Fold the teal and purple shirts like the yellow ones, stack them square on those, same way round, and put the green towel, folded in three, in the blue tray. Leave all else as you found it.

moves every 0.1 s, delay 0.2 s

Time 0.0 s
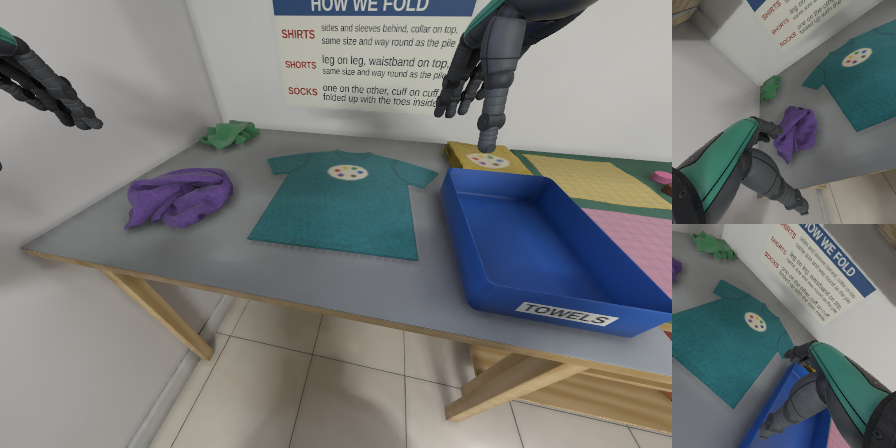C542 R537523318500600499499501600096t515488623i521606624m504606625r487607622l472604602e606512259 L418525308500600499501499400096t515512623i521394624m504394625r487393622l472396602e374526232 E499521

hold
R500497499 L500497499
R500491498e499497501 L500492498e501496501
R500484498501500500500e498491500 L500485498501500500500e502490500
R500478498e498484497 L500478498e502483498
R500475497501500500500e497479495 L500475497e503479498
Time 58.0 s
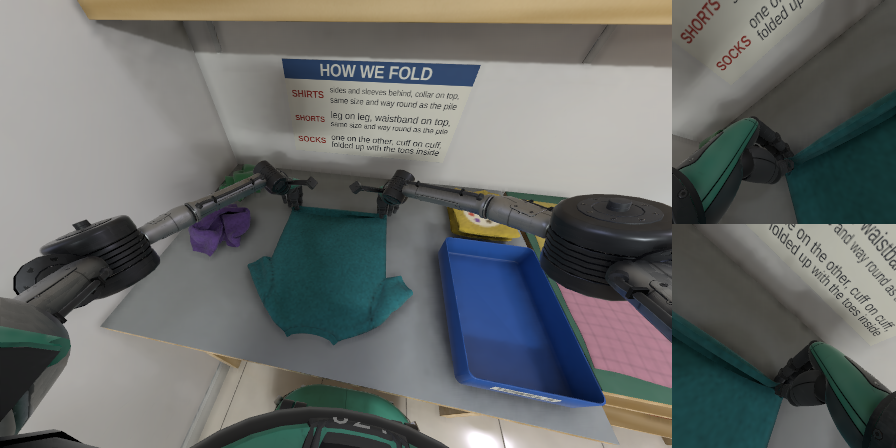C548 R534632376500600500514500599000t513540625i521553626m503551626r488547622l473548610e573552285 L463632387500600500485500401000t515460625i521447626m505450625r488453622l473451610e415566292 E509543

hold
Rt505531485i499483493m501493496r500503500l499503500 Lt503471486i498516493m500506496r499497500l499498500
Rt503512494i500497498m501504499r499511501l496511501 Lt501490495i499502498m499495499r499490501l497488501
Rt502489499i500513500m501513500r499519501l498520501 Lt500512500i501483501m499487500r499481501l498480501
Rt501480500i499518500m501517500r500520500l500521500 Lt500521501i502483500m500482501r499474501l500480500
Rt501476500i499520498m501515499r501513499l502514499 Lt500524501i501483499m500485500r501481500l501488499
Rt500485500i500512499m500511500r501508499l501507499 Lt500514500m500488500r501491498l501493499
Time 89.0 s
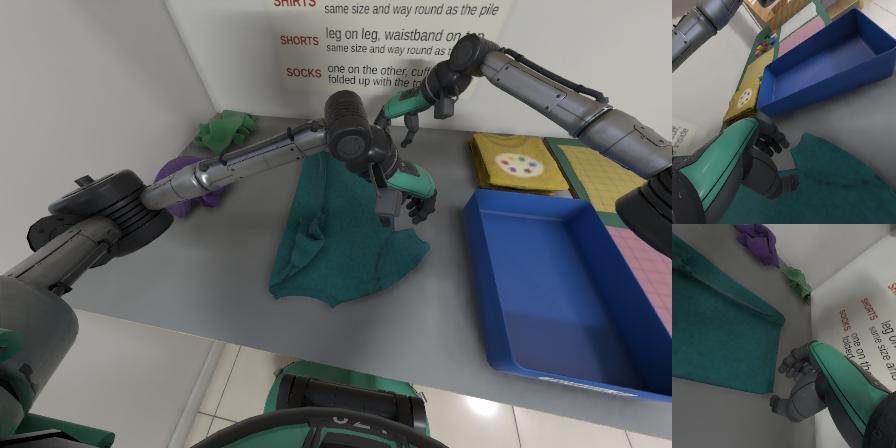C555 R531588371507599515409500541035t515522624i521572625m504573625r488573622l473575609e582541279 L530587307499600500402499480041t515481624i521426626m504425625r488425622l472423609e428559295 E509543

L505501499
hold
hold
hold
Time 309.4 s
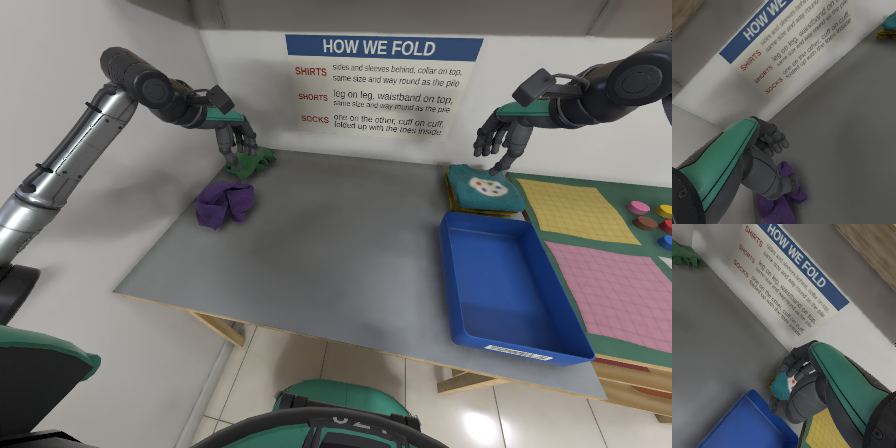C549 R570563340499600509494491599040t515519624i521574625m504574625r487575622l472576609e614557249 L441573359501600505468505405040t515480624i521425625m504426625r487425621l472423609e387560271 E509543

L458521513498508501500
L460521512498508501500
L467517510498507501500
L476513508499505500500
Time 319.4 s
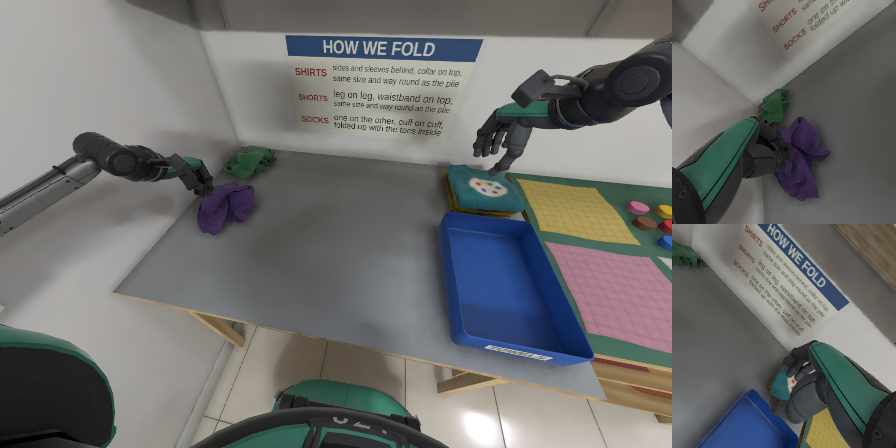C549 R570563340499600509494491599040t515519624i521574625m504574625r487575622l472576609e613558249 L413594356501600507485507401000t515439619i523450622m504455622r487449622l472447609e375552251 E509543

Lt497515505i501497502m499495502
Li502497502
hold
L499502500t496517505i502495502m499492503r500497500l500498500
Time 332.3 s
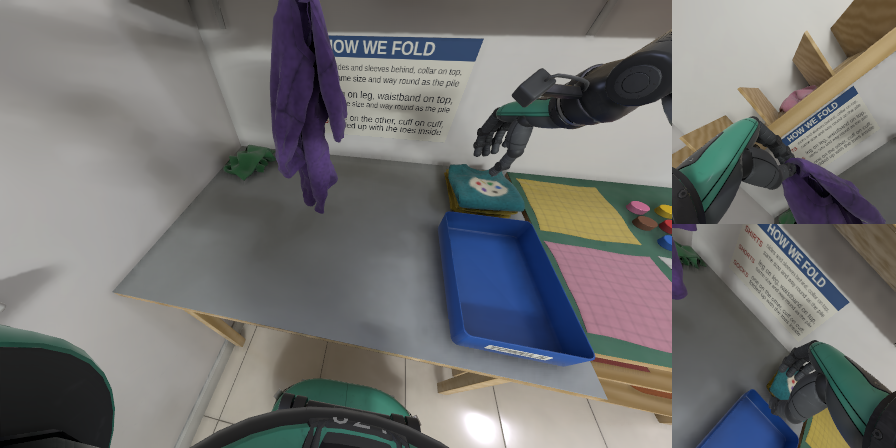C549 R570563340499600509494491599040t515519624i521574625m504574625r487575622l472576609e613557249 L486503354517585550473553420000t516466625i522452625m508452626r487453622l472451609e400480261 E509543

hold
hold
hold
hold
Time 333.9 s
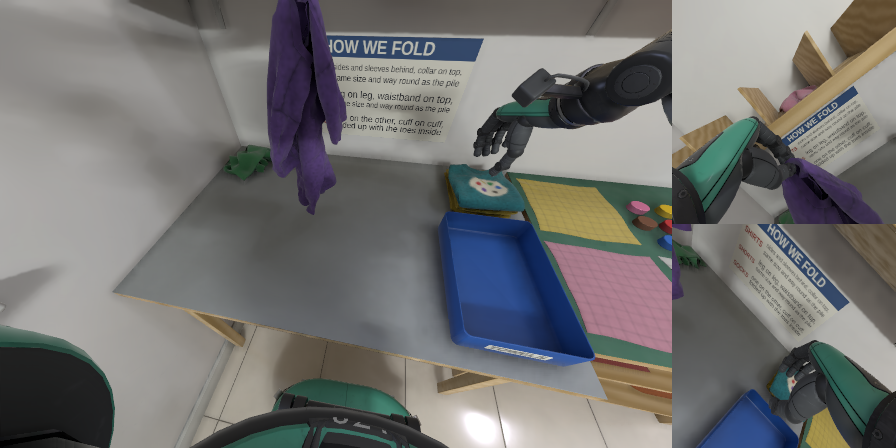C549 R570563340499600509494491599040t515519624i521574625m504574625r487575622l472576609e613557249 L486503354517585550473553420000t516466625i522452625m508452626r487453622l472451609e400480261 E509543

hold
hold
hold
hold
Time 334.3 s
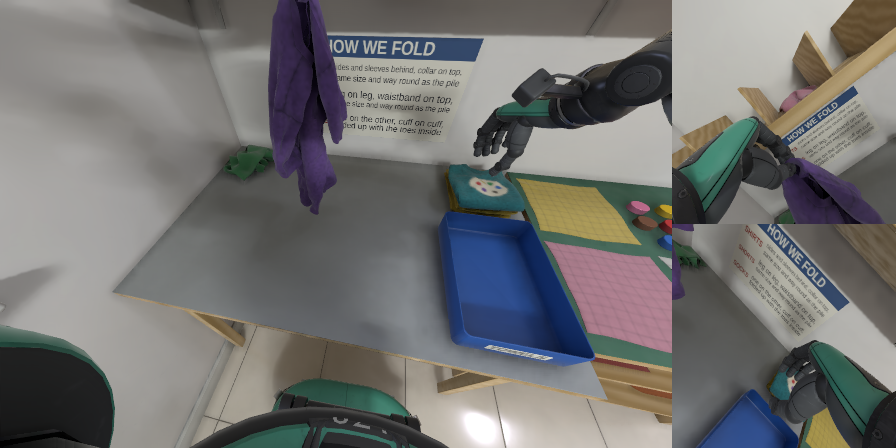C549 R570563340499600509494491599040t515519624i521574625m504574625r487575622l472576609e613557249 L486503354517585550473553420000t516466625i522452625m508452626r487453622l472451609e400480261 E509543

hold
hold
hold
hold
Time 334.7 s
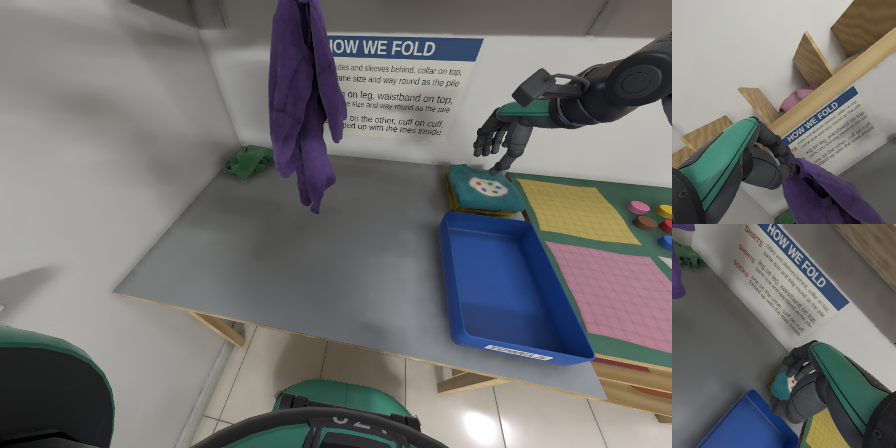C549 R570563340499600509494491599040t515519624i521574625m504574625r487575622l472576609e613557249 L486503354517585550473553420000t516466625i522452625m508452626r487453622l472451609e400480261 E509543

hold
hold
hold
hold
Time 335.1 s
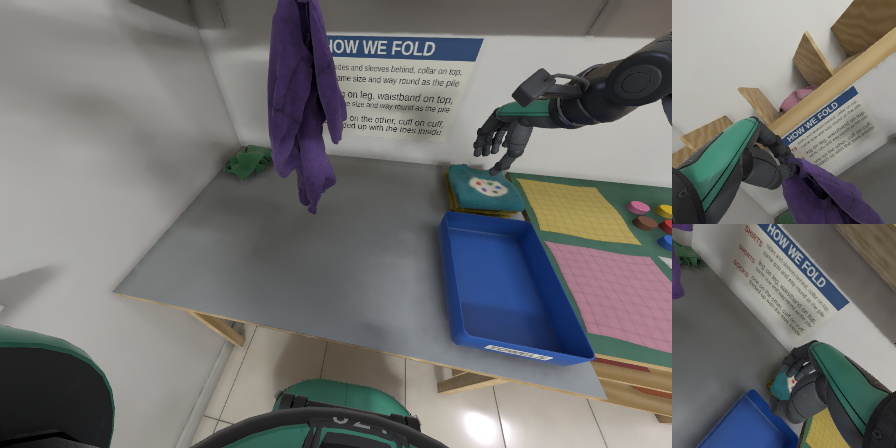C549 R570563340499600509494491599040t515519624i521574625m504574625r487575622l472576609e613557249 L486503354517585550473553420000t516466625i522452625m508452626r487453622l472451609e400480261 E509543

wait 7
Le497506506
Le492516515
L499500500500499500500e489524522
L498500501e490527523
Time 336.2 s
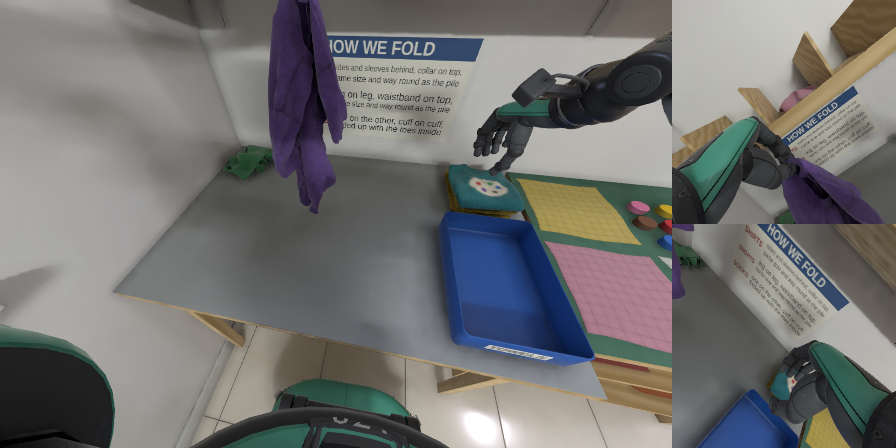C549 R570563340499600509494491599040t515519624i521574625m504574625r487575622l472576609e613557249 L486503354517585550473553420000t516466625i522452625m508452626r487453622l472451609e399483264 E509543

Le492527522
Le494526521
L500499500e496525520
Le498525519
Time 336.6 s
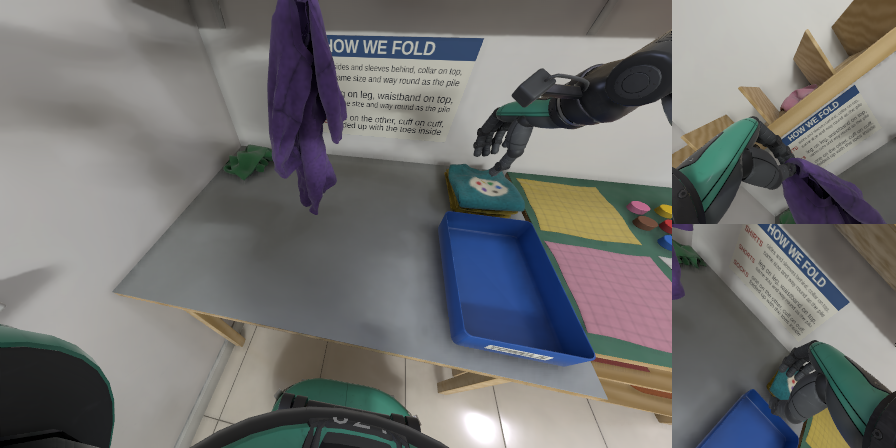C549 R570563340499600509494491599040t515519624i521574625m504574625r487575622l472576609e614557249 L486503354517585550473553420000t516466625i522452625m508452626r487453622l472451609e396493272 E509543

L499500500e500525518
Le501525518
Le503523517
Le504524517
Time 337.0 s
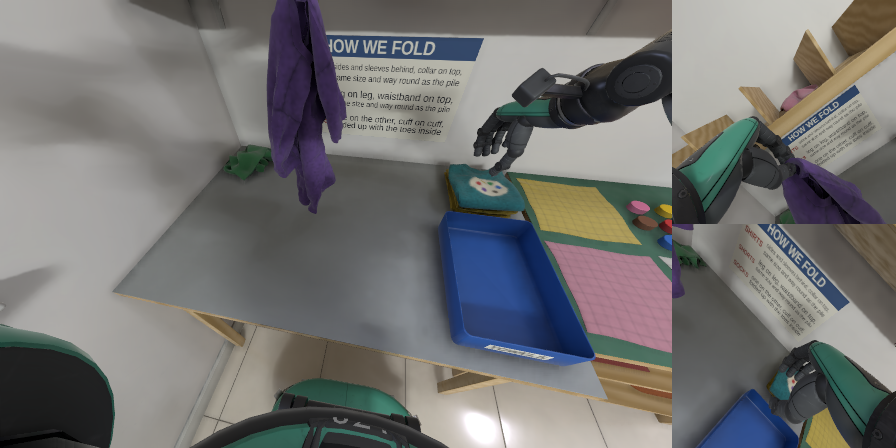C549 R570563340499600509494491599040t515519624i521574625m504574625r487575622l472576609e613557249 L486503354517585550473553420000t516466625i522452625m508452626r487453622l472451609e395503280 E509543

Le506525517
L500500500e507524516
Le506516511
hold
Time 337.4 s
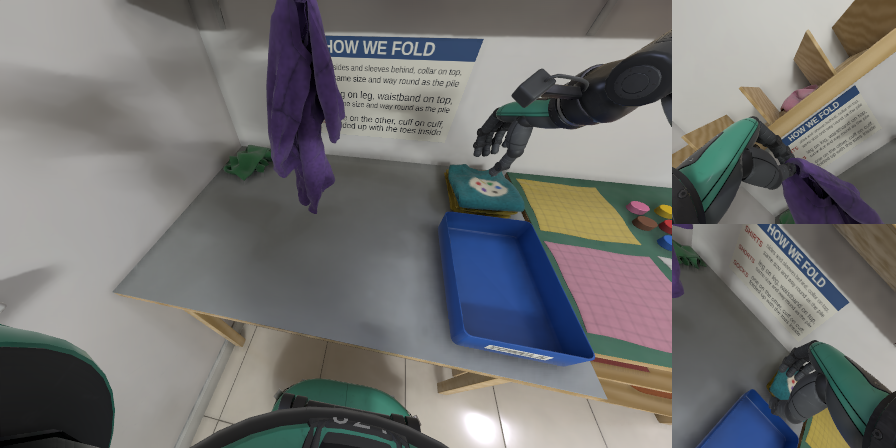C549 R570563340499600509494491599040t515519624i521574625m504574625r487575622l472576609e613557249 L486503354517585550473553420000t516466625i522452625m508452626r487453622l472451609e397513286 E509543

hold
hold
hold
L499500500
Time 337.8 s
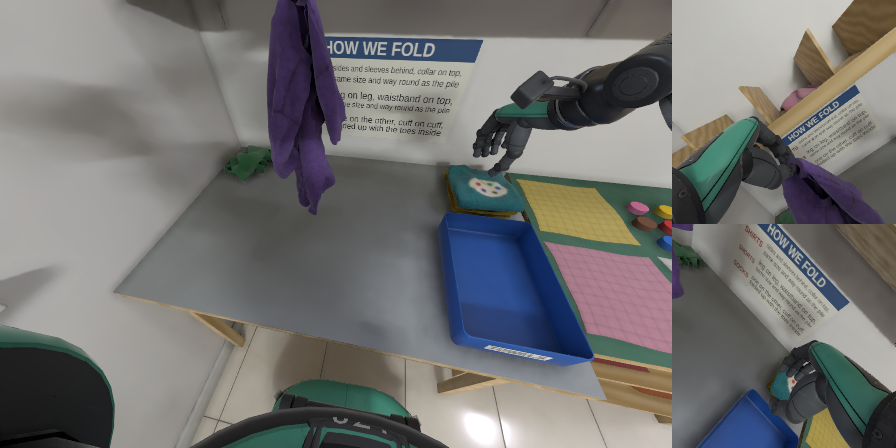C549 R570563340499600509494491599040t515519624i521574625m504574625r487575622l472576609e613558249 L486503354517585550473553420000t516466625i522452625m508452626r487453622l472451609e398515288 E509543

hold
hold
hold
hold
hold
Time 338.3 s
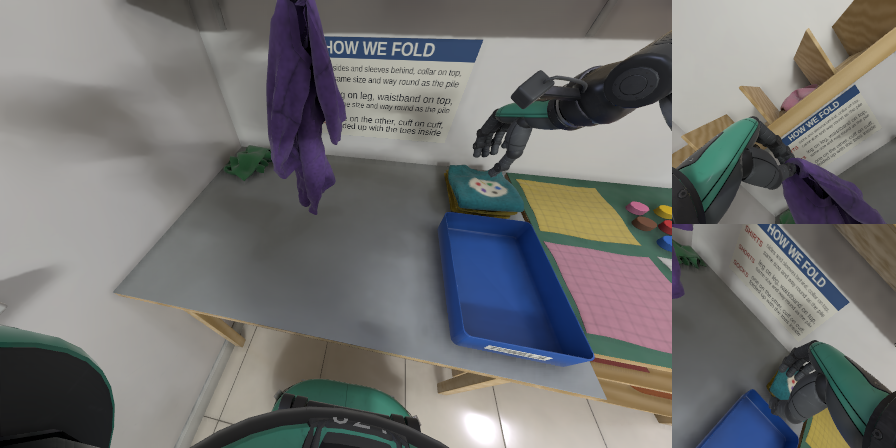C549 R570563340499600509494491599040t515519624i521574625m504574625r487575622l472576609e614558249 L486503354517585550473553420000t516466625i522452625m508452626r487453622l472451609e398515287 E509543

hold
hold
hold
hold
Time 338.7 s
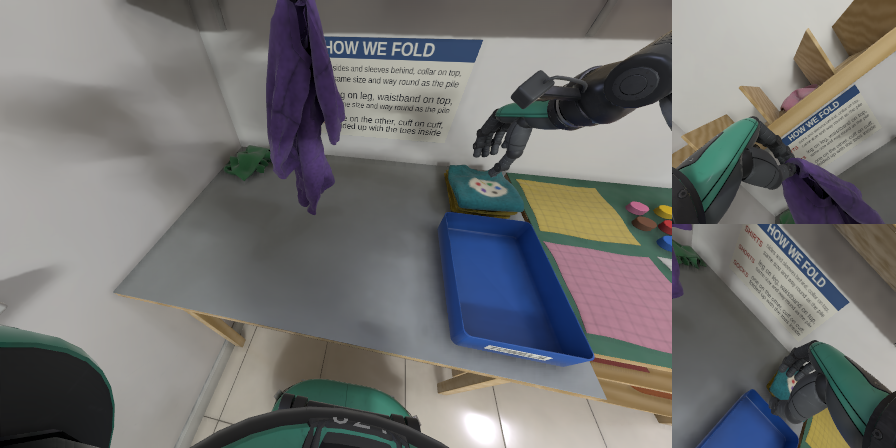C549 R570563340499600509494491599040t515519624i521574625m504574625r487575622l472576609e613558249 L486503354517585550473553420000t516466625i522452625m508452626r487453622l472451609e398515287 E509543

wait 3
L500499499500499500500
L499499499
L496499499
L493498500500499500500e496494494
L489497500500497500500e493492491
L486496499499496500500e492490489
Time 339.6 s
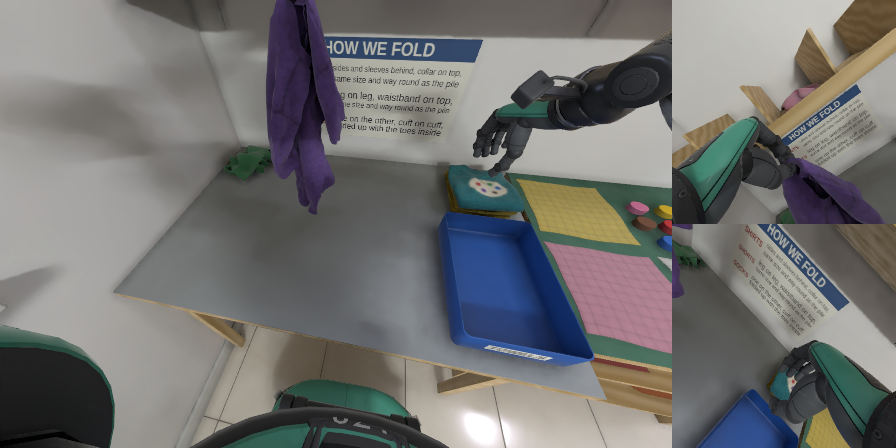C549 R570563340499600509494491599040t515519624i521574625m504574625r487575622l472576609e613558249 L485503354517585551474553419000t516466625i522452625m508452626r487453622l472451609e397514286 E509543

L483496499499496501500e490491487
L480496499499496501500e488492485
L476496499499495500500e487491482
L472495499499494500500e486489479
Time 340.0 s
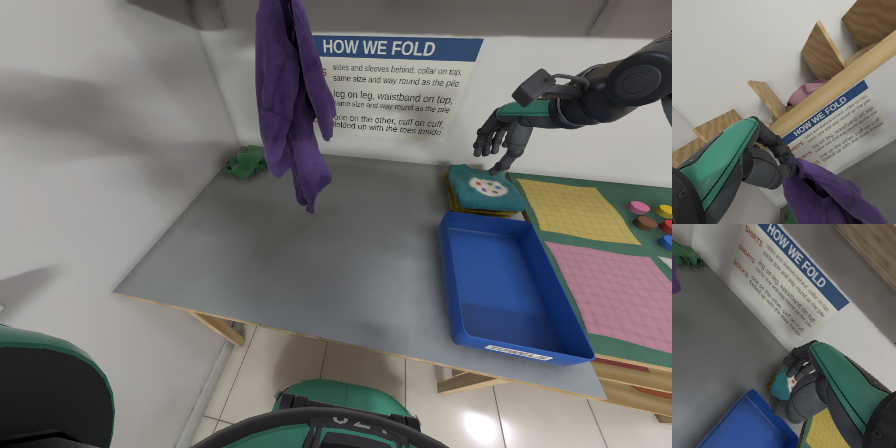C549 R570563340499600509494491599040t515519624i521574625m504574625r487575622l472576609e613557249 L479501354513585551478552418000t516466625i522452625m508452626r487453622l472451609e393510281 E509543

L468496498499493500500e485491477
L465496497499493501500e485494477
L463497496499493501500e485496476
L461497496499493500500e485497474
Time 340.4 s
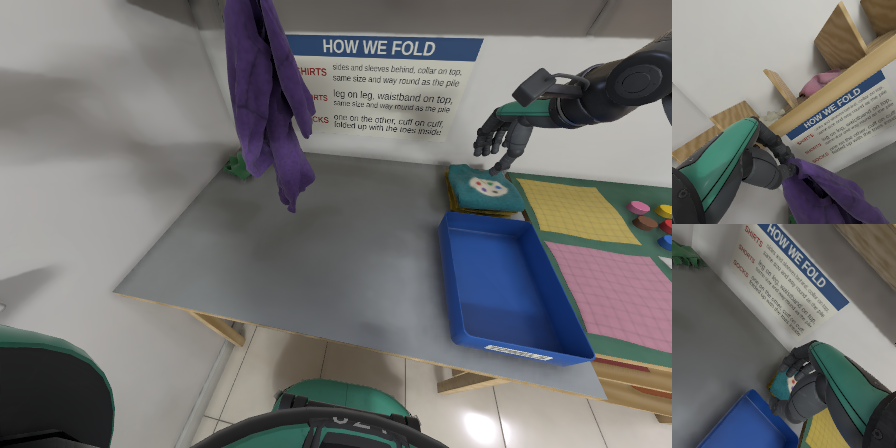C549 R570563340499600509494491599040t515519624i521574625m504574625r487575622l472576609e613557249 L467500353509586551485551416000t516466625i522452625m508452626r487453622l472451609e387507273 E509543

L460499495499492500500e485499473
L459501493499492500500e486502474
L460502492499493501500e486506475
L461504491498494501500e487509477
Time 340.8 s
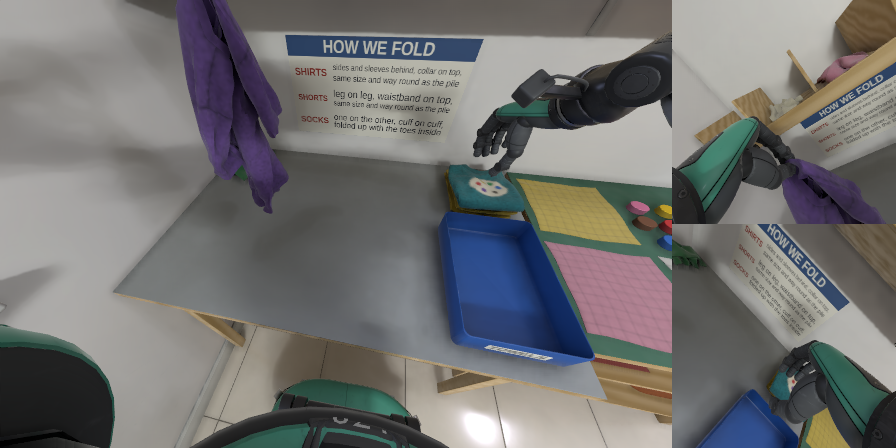C549 R570563340499600509494491599040t515519624i521574625m504574625r487575622l472576609e614557249 L451500352504586550494550414000t516466625i522452625m508452626r487453622l472451609e381507262 E509543

L463508491498495500500e488512478
L467510490498496500500e488515479
L472512490e490518483
L477514490499499501500e491521486
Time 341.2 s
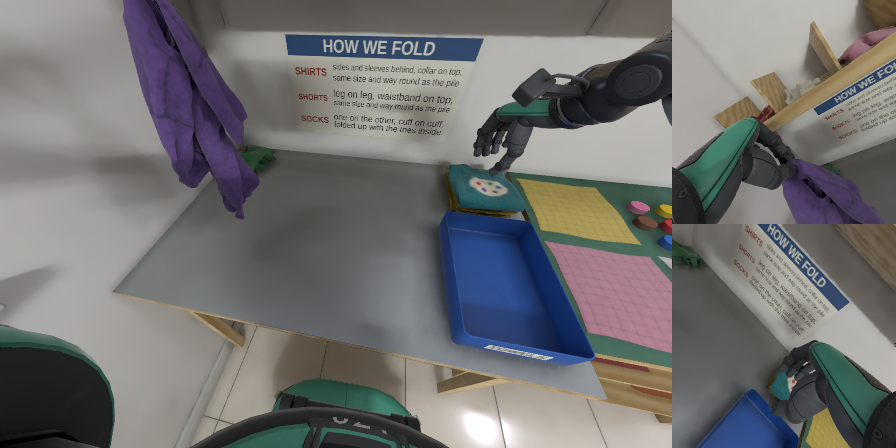C549 R570563340499600509494491599040t515519624i521574625m504574625r487575622l472576609e613557249 L435502349500587549501549413000t516466625i522452625m508452626r487453622l472451609e376512253 E509543

L483516491499500501500e493522490
L490517492498501500500e494523494
L497517494498503500500e496522498
L503517494498505500500
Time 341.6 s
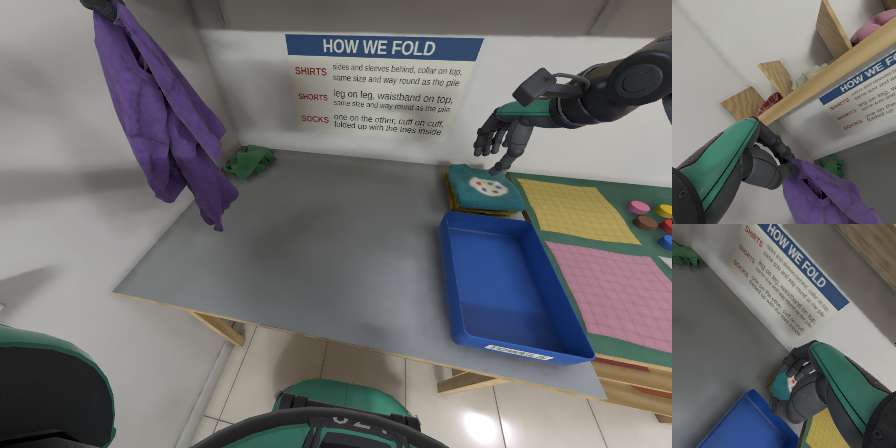C549 R570563340499600509494491599040t515519624i521574625m504574625r487575622l472576609e614557249 L426508345499588548501548412000t516466625i522452625m508452626r487453622l472451609e373521249 E509543

L510516495498507500500
L517516495498508500500e501525512
L528515494498512501500e502520513
L536512493499514501500e501508509
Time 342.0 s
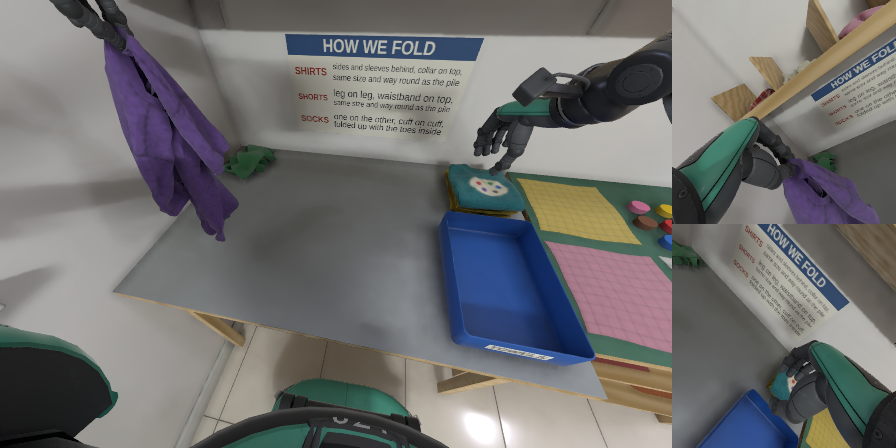C549 R570563340499600509494491599040t515519624i521574625m504574625r487575622l472576609e614557249 L428515342503589546495546411000t516466625i522452625m508452626r487453622l472451609e372531251 E509543

L531510494499512500500
L523505495499508500500
L521503495499508500500
L523502495499508500500e505508516
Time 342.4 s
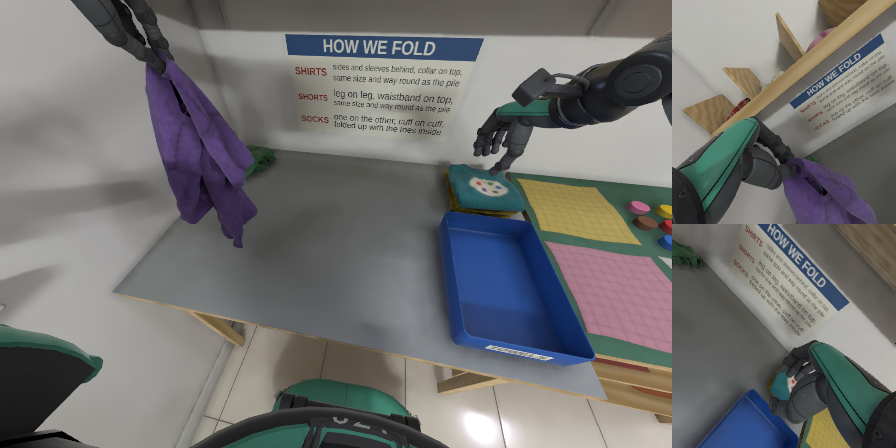C549 R570563340499600509494491599040t515519624i521574625m504574625r487575622l472576609e613557249 L440520340509590543481544412000t516466625i522452625m508452626r487453622l472451609e373533254 E509543

L525504494499509500500e506509516
L526502494500509500500e505504513
L525501493500509500500e505502512
L521500493499507500500e504501511
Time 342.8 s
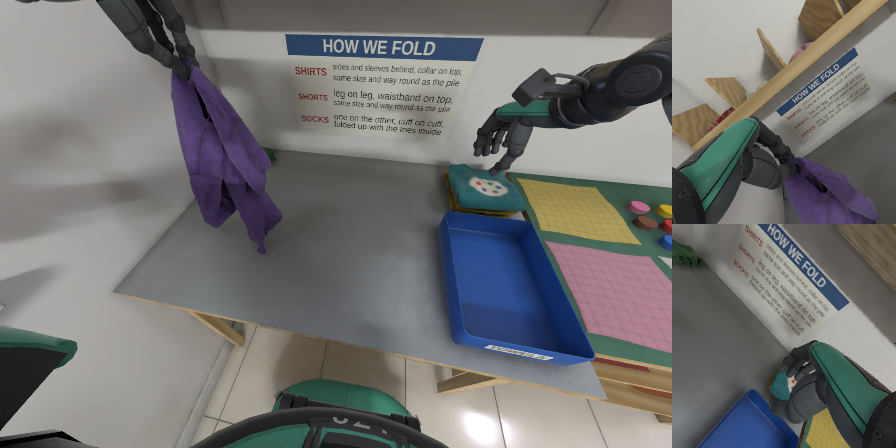C549 R570563340499600509494491599040t515519624i521574625m504574625r487575622l472576609e614557249 L449521338513590541471543415000t516466625i522452625m508452626r487453622l472451609e376536260 E509543

L518501493499506500500e504500509
L515500495500505500500e503500507
L512500496500505500500e502498504
L508500497
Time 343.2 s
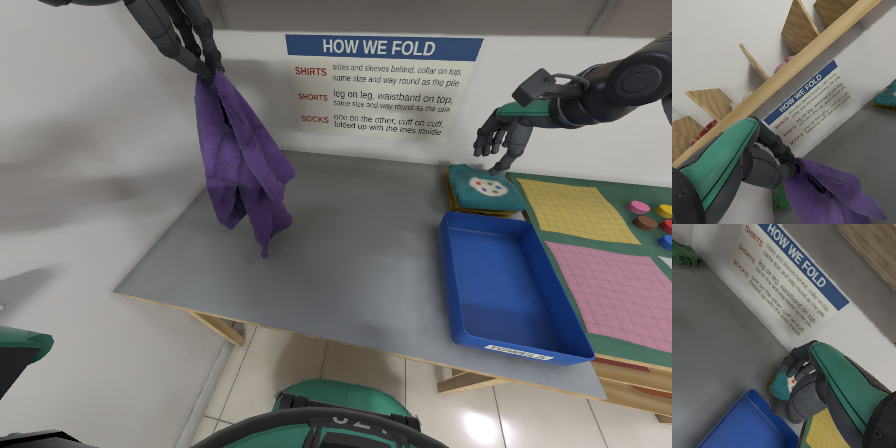C549 R570563340499600509494491599040t515519624i521574625m504574625r487575622l472576609e613557249 L458522335517591539463542417000t516466625i522452625m508452626r487453622l472451609e377536264 E509543

L504499498
hold
hold
hold
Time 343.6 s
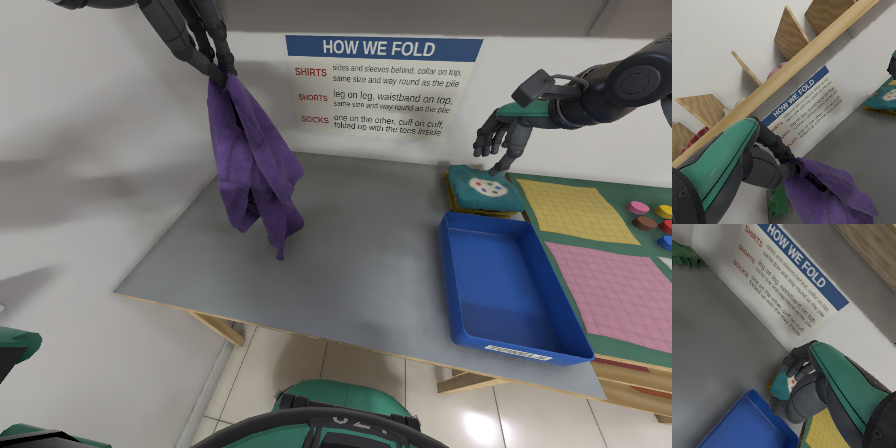C549 R570563340499600509494491599040t515519624i521574625m504574625r487575622l472576609e613558249 L461522334518591538460542419000t516466625i522452625m508452626r487453622l472451609e378536265 E509543

hold
hold
hold
hold
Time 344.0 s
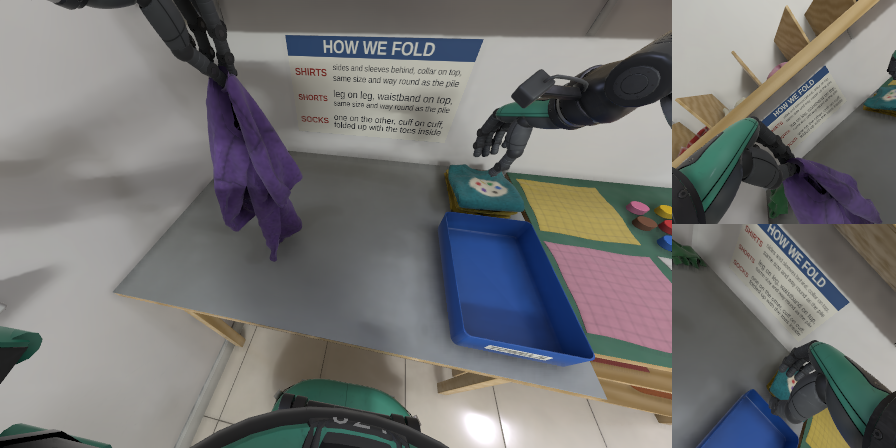C549 R570563340499600509494491599040t515519624i521574625m504574625r487575622l472576609e613558249 L461522334519591538460542419000t516466625i522452625m508452626r487453622l472451609e378536265 E509543

hold
hold
hold
hold
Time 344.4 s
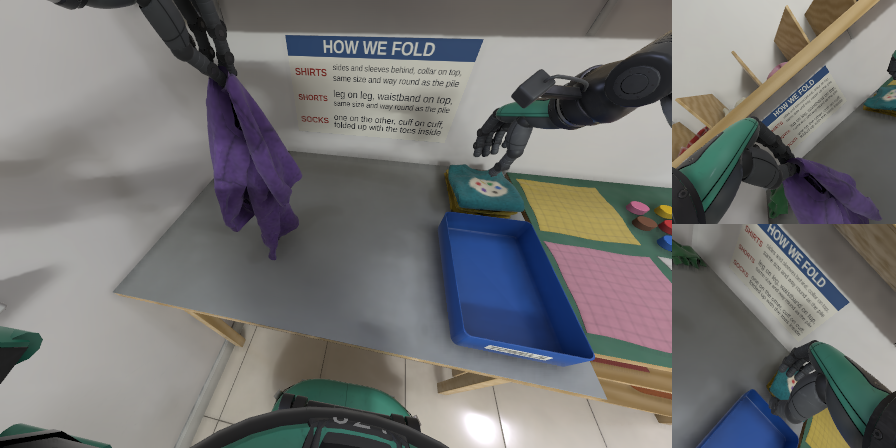C549 R570563340499600509494491599040t515519624i521574625m504574625r487575622l472576609e613558249 L461522334519591538460542419000t516466625i522452625m508452626r487453622l472451609e378536265 E509543

hold
hold
hold
hold
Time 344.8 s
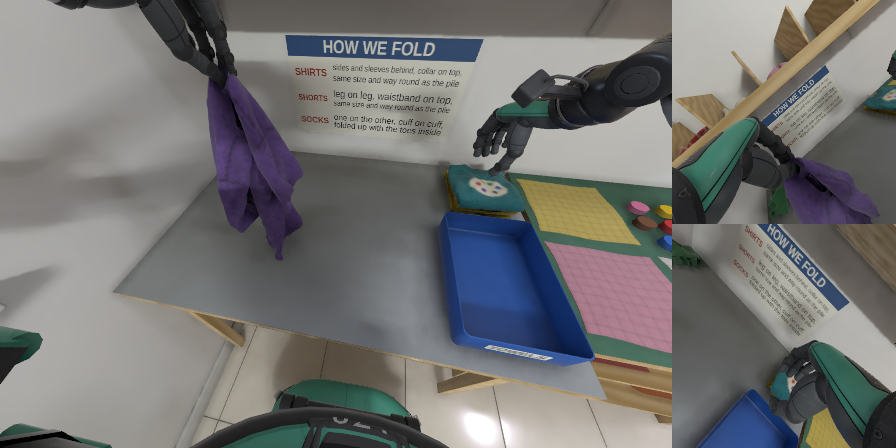C549 R570563340499600509494491599040t515519624i521574625m504574625r487575622l472576609e613558249 L461522334519591538460542419000t516466625i522452625m508452626r487453622l472451609e378536265 E509543

hold
hold
hold
hold
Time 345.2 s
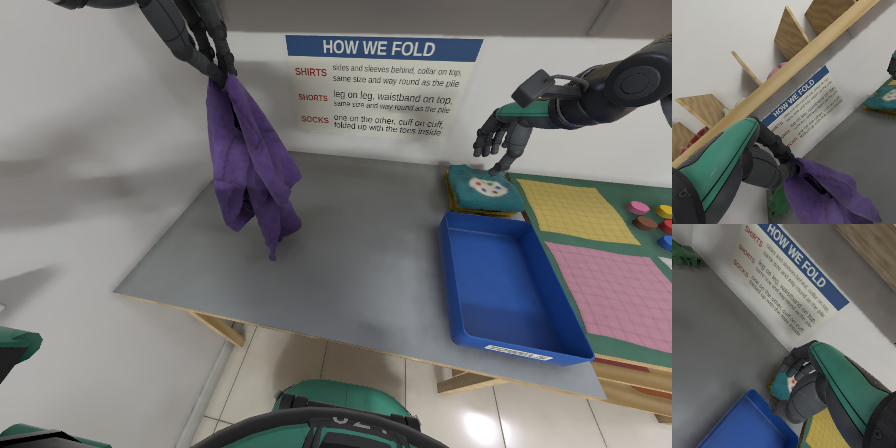C549 R570563340499600509494491599040t515519624i521574625m504574625r487575622l472576609e613558249 L461522334519591538460542419000t516466625i522452625m508452626r487453622l472451609e378536265 E509543

hold
hold
hold
hold
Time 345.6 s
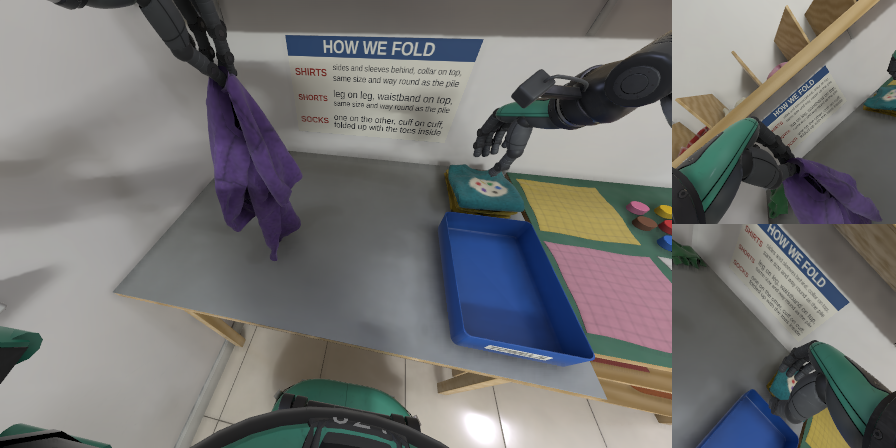C549 R570563340499600509494491599040t515519624i521574625m504574625r487575622l472576609e613558249 L461522334519591538460542419000t516466625i522452625m508452626r487453622l472451609e378536265 E509543

hold
hold
hold
hold
L500501500
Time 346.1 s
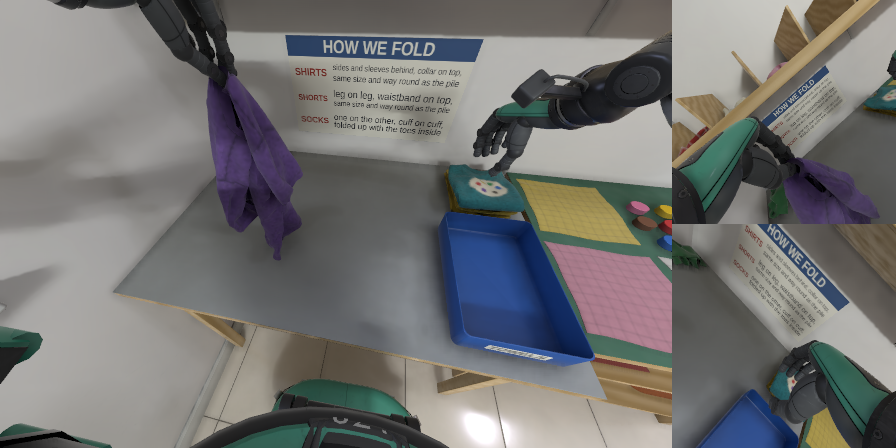C549 R570563340499600509494491599040t515519624i521574625m504574625r487575622l472576609e613558249 L461522334519591538460542419000t516466625i522452625m508452626r487453622l472451609e378536265 E509543

R497501499500499500500 L501509500
R493503497500498500500 L503519501499499500500
R489505495500497500500 L506533502498499501500
R486506495500496500500 L508543503497498501500
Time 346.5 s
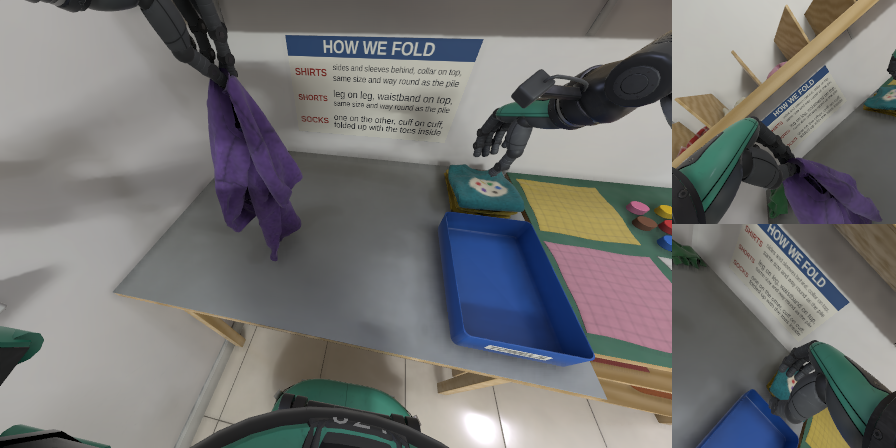C549 R570564340499600509493491599040t515519624i521574625m504574625r487575622l472576609e613558249 L461524334518591538460542419000t516466625i522452625m508452626r487453622l472451609e377536264 E509543

R485507494500495500500 L509548503497498501500
R484508494500495500500 L508548503498498501500
R484508494500496500500 L508548503498498501500
R484507495500496500500 L508547503497498501500
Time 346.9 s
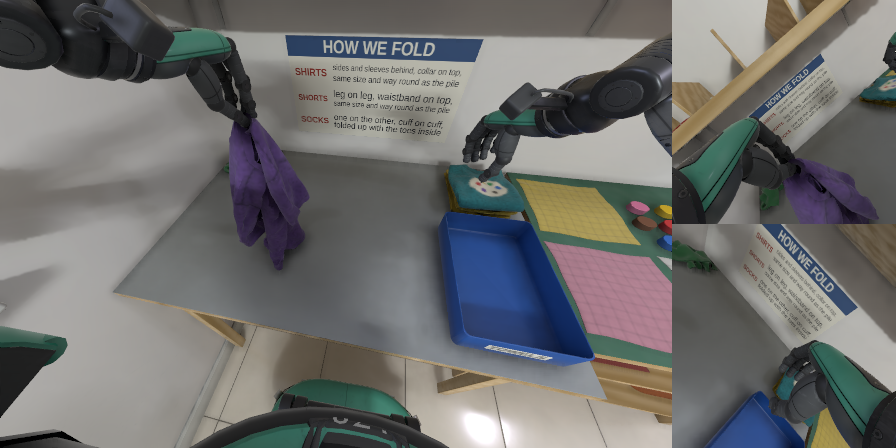C549 R564566337499600509487491599040t515519624i521574625m504574625r487575622l472576609e613559248 L464542335516592535462538416000t516466625i522452625m508452626r487453622l472451609e376538261 E509543

R485507496500495500500 L509546504497498501500
R485507497500495500500 L508546506498497501500
R485507498500496500500 L508545510499497501500
R486507498500497500500 L508544513499498501500
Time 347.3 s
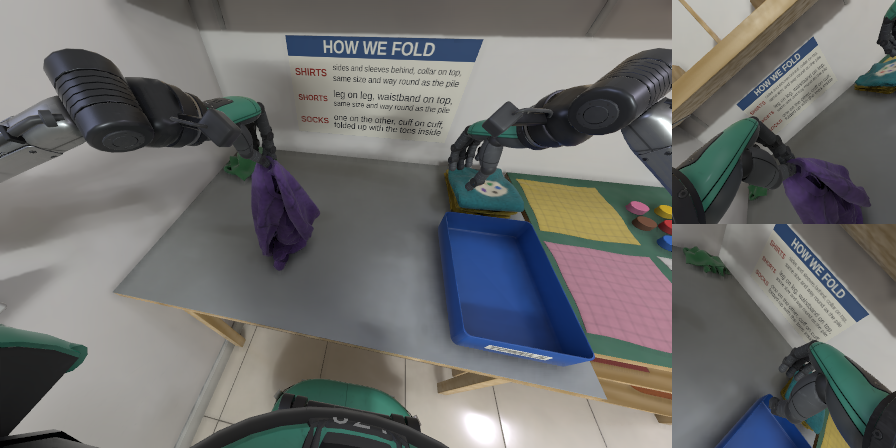C549 R558569336498600509481491598040t515519624i521574625m504574625r487575622l472576609e612561249 L467561337514594532463535414000t516466625i522452625m508452626r487453622l472451609e377544262 E509543

R487507499500498500500 L509544518499498500500e512524512
R487506499500498500500 L509544521499498500500
R487506500500497500500 L509543525499497500500
R487506500500497500500 L510541527
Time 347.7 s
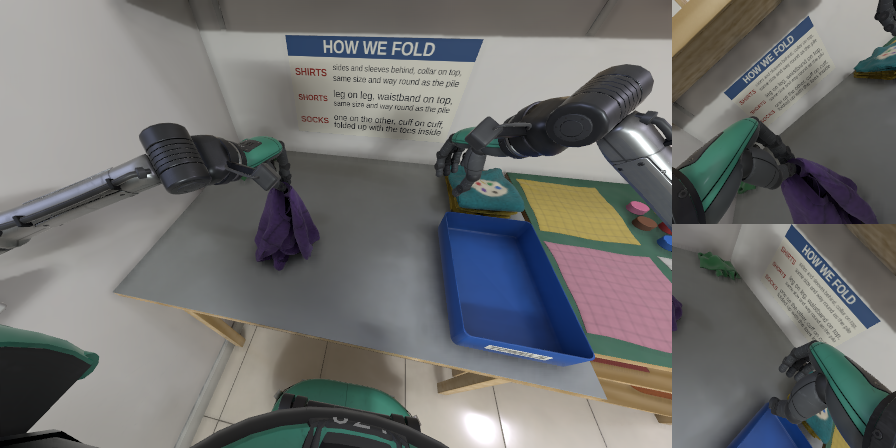C549 R552572335498600509477491597040t515519624i521574625m504574625r487575622l472576609e610563251 L470579342512594531466533412000t516466625i522452625m508452626r487453622l472451609e382553267 E509543

R487507500500497500500 L510540529499498501500
R486507499500497500500 L510538530499498501500
R485507499500497500500 L510536530
R485507499500497500500 L510534531500498500500
